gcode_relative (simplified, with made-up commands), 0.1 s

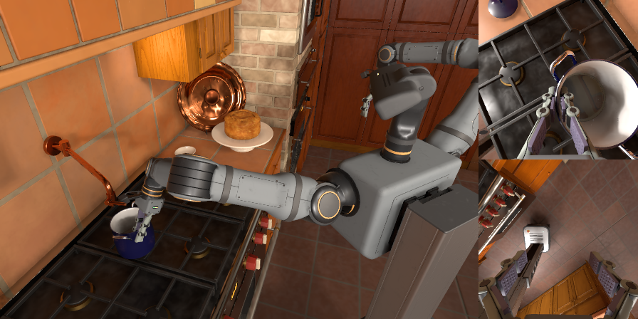R 402 -336 403, 0 0 -100, 0 -100 0, 106. L 417 607 171, -14 45 -88, 96 29 -1, 7. Camera -344 629 900, 75 -38 -54, -45 -89 0

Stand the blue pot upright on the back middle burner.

T1 G91 G1 X0.0 Y0.0 Z0.0 A0.0 B0.0 C0.0 S106.0
T2 G91 G1 X18.2 Y4.3 Z-2.6 A-0.1 B0.2 C-4.6 S0.3
